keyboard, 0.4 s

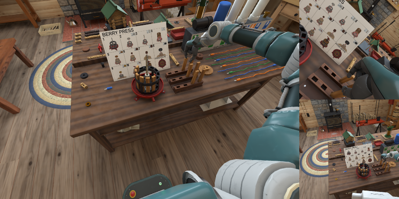R 225 453 615, -1 100 -1, -47 0 88, 13, tips 15 27 124, 15 67 125, 6 43 74, -10 40 66, -22 39 59. Base. Camera 630, 0 82 58, 100 0 0

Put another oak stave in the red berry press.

> d21 f12 s3 i1 e2 l1 x1
